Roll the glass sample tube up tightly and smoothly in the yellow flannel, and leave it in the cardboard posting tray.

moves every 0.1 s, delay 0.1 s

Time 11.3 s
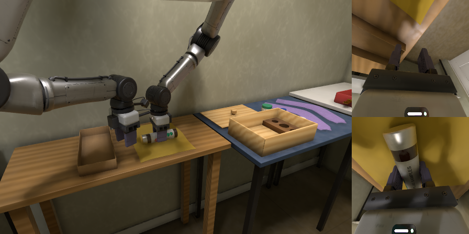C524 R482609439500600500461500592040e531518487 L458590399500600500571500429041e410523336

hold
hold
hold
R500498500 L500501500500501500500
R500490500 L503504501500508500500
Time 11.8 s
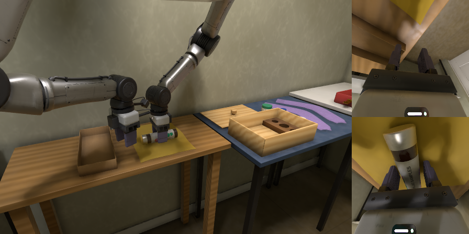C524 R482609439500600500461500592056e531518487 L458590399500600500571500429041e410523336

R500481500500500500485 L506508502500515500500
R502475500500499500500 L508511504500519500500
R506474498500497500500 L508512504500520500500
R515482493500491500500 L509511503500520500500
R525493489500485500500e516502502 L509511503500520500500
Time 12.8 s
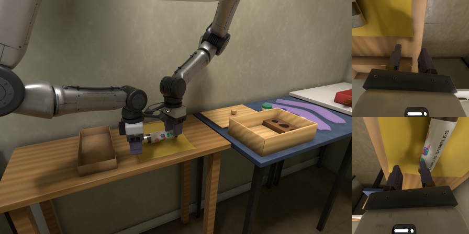C524 R498599432500600500434500575041e544518489 L465600402500600500517500402041e408529349

R537515483500483500500e536513482 L509511503500520500500
R530513486500486500500e526509486 L507511503500519500500
R521509490500490500500e518505490 L507510503500517500500
R510505495500494500500e510503494 L504506502500511500500
hold
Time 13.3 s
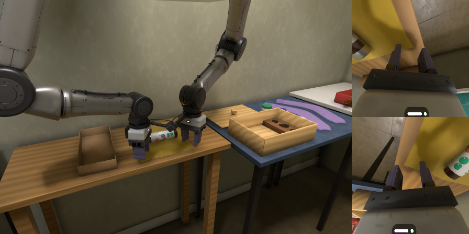C524 R515606424500600500416500554041e560524482 L469606404500600500481500402041e408532358

hold
R500500500
R501501500 L499502500
R502508500 L499508501
R502514501 L498514502
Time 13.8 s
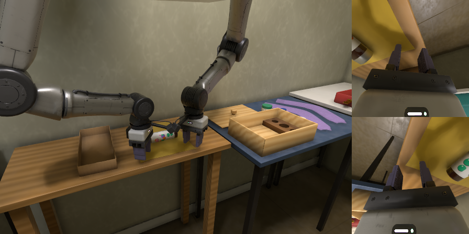C524 R515606424500600500415500553041e560524481 L469606404500600500479500402041e408532358

R501514501 L499513502
R501509501 L499509502
R500506500 L500506501
R500505500 L500505501
hold
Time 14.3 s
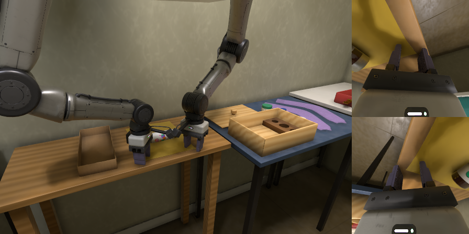C524 R516612424500600500415500553041e560525479 L469612405500600500479500402041e410533360

hold
hold
R498501501500501500489 L500501502500500500490
R496501502500501500479 L501501504500500500480
R494501503 L501501506
R494501505500500500469 L501501507500500500470
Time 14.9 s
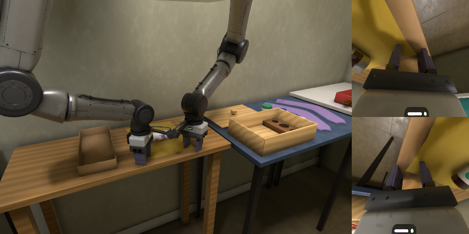C524 R515612424500600500416500554041e560525479 L469612406500600500479500402041e410533360

R494501504 L500501507
R495501503500500499490 L501501506500500500490
R495501503500500499490 L501501505499500500490
R496501503500500500495 L501501504499500500492
R497502503500500500495 L501501503500500500495
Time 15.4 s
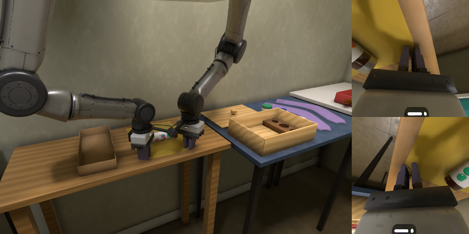C524 R512612426500600500415500553010e558525480 L470612409500600500479500402011e411534362

R498501503500500500493 L500502502500500500495
R500501501
R502502500500500500495
hold
R501501500
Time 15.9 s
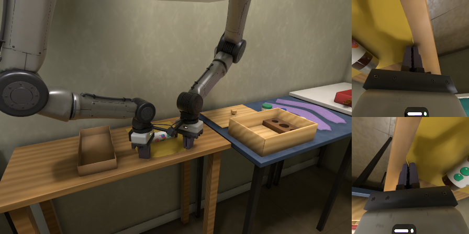C524 R511612427500600500415499553004e558525480 L470612410500600500480500402003e411534363

hold
hold
hold
R500493501500507500500 L499493500500494500500
R500484503500513500500 L499484502500487500500
R499478506500517500500e511494505 L498478505500483500500
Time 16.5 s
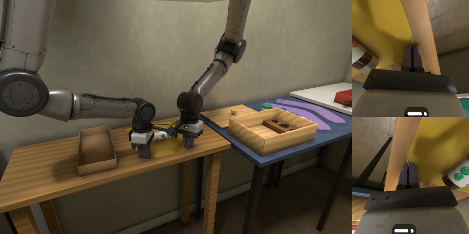C524 R511610427500600500419500558002e560525480 L470610410500600500485500401003e411534361

R497476509500517500500 L497476509500483500500
R494476513500518500500 L494476513500483500500
R493478515499518499500 L494478515500482500500
R493482517499518499500 L493482517498482500500
R492485519498518499500 L492485519497482499500
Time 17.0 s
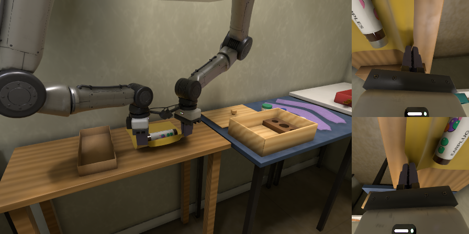C524 R509599432500600500438500578002e565522483 L468600415500600500513500401003e412533359

R492488520495518497500 L492489520494482499500
R492491519493517496500 L492492518492483498500
R492495519492517495500 L492496518491484498500
R493499519492517494500 L493499517491484498500
R493502517492517494500 L493502516490483499500
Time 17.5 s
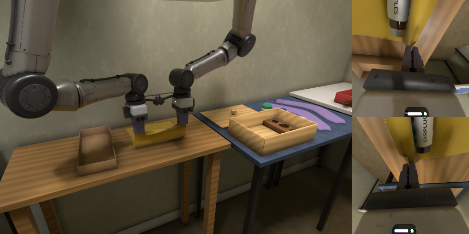C524 R505594442504599490466511593002e568518487 L464594424505599490543489410003e415535363

R494503515492516494500 L494503515490483500500
R494505514493516493500 L494505514489484500500
R494507513493516492500 L495506512489484500500
R495508510493516492500e492501501 L496507510489484501500
R496509508493516492500 L497508508490484502500
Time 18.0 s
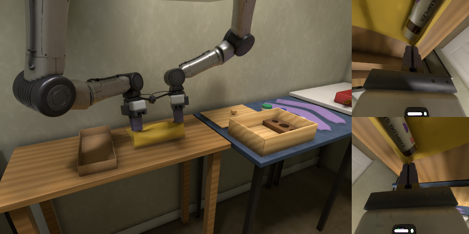C524 R502596450511596474496526596002e567518488 L461596432511596474567473430003e421538371

R498509508494516491500 L497509507490485502500
R498509506494514491518 L498508505490486502517
R498505503496509494500 L499505503493491501500
hold
hold
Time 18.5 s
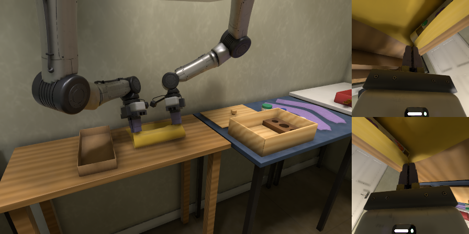C524 R500600453517590461524535591002e563519487 L459600435517590461582465455008e427539377

hold
hold
R500500500500500500530 L500499500500500500530
R500496500 L500496500
R502493499501500501540 L501493500501501500540
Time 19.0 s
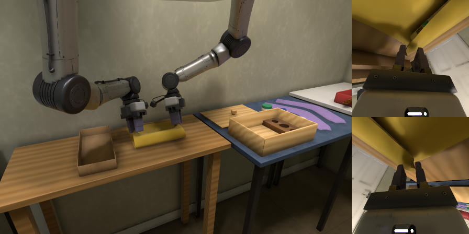C524 R501600453517590461524535591029e563519487 L459600435517591461582465454028e427539377

R508494495505502502540 L506494502504506500540
R515498490510505503540 L513497504507510501538
R521500485514507504538 L517500505510513501500
R524500483516507505500 L519500506511514501500
R525500482517507505500 L517500506511515501500
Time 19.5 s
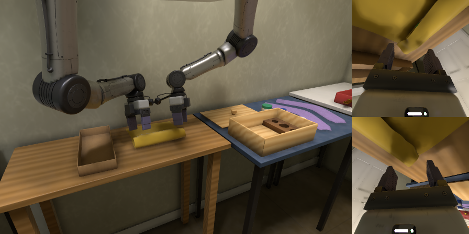C524 R506598449511595472529524593074e571519485 L464598437512594468576471442073e427539377

R524499483516507505500 L518499506511515501500
R522499485515507505500 L518499506511515501500
R518499488512509504500 L519500506510514501500
R510500493507525502500 L518500506510514501500
R503500499503542500500e515506477 L518499506511514501500
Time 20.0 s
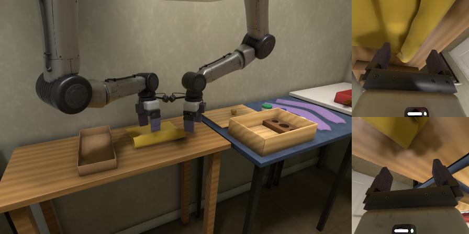C524 R517597441501600497540502592094e585520475 L473598440503599484558485420084e428540379

R500500500501551500500 L517499506510514501500
R500500500500550500500 L515499505509512500500
R501500500500533500500e508504484 L510500503506507500500
hold
hold
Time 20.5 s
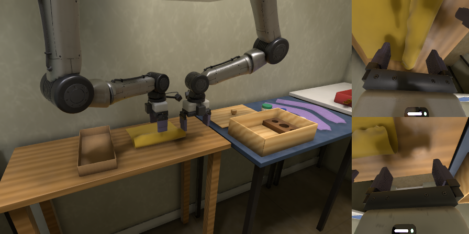C524 R519597441500600500592500539094e592523464 L481597442500600500539500408084e429540380

R499500500500500500500
L500500500
hold
hold
hold
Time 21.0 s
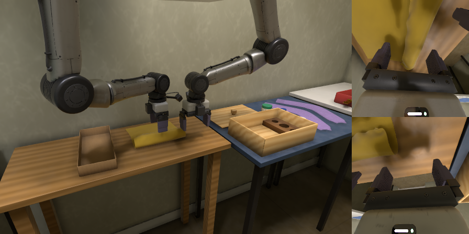C524 R518597441500600500592500538094e591523464 L481597442500600500539500408084e429540380

L500507499
L501515498
L501522497
L502522496500500500480
L502519495
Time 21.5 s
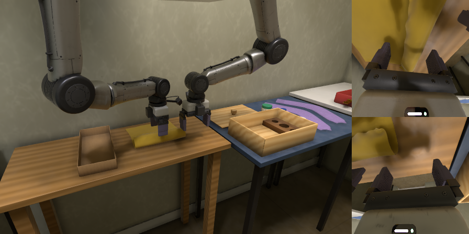C524 R518597441500600500592500538094e591523464 L481603442500600500539500408084e430540381

L502513495
L501507497
hold
hold
L500499501500500500476
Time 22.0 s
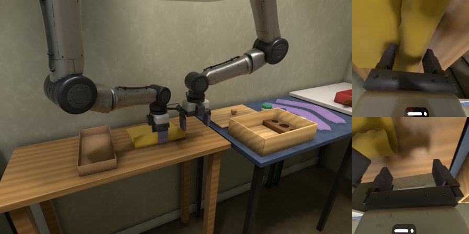C524 R518597441500600500592500538094e591523464 L482609440500600500539500408064e431540380

hold
hold
L500500500
hold
L501500498498500499500
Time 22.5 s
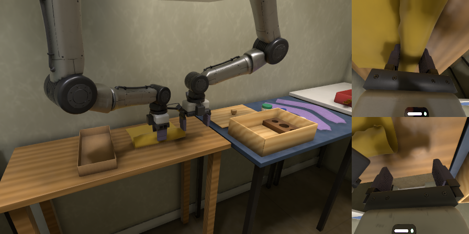C524 R518597441500600500592500538094e591523464 L482608440500600500539500408043e431540380

L503500495494500497496
L504500491490500496500
L505500488486501494500
L506500485484500493500
L506500484482500493500
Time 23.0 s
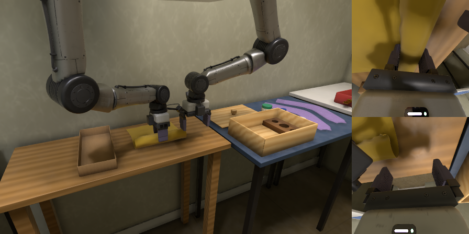C524 R518597441500600500592500538094e591523464 L484608436507599484538483409043e432540381

L507500484483500493500
L506500486484500493500
L504500490488500495500
L502500494493500497510
L502500497497500499505
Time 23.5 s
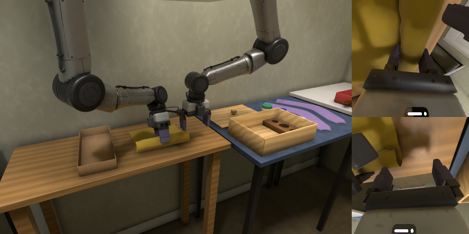C524 R518597441500600500592500538094e591523464 L486608429517590459535456417043e435540384

L501500498
hold
hold
hold
L500499501500500500504
L498494503502500501500
